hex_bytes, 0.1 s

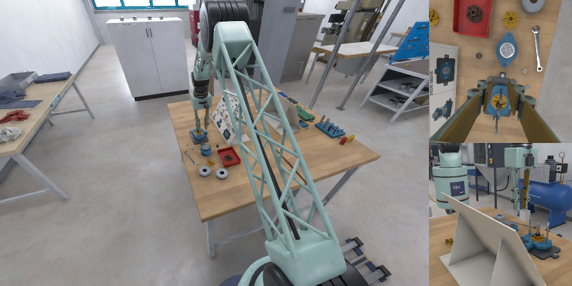R -84 683 941, -1 100 2, -94 0 -34, 35. Camera 858, 0 66 75, 100 0 0

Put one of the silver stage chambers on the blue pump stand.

9307E37F9800800800999
